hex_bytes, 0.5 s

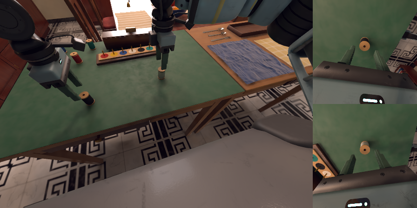R 20 270 386, -1 100 0, 29 0 -96, 58. L -275 276 235, 0 100 0, 30 0 -95, 57. Base. Camera 1138, 0 84 54, 100 0 0

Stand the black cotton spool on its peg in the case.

82180CA2B80080080086C81C7F39FA8008008138A2800800800
